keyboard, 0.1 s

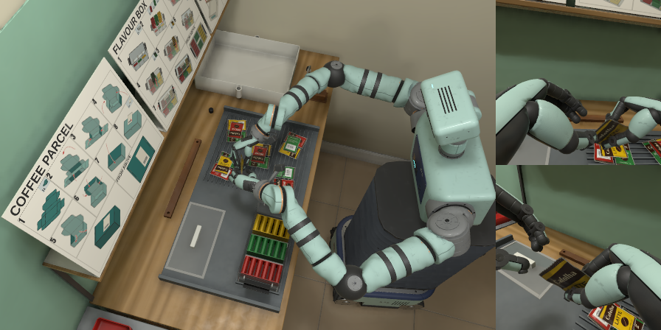R 4 1166 710, -5 79 -60, -99 2 12, 0, tips 11 33 105, 17 42 105, 3 46 105. L 11 1114 661, -6 60 79, 100 6 4, 22, tips 13 -22 104, 18 -57 105, 4 -57 105. Base. Camera 1343, 2 85 52, 100 -2 0

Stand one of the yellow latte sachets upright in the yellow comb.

L> d2 f3 w4 i1 j2 x8
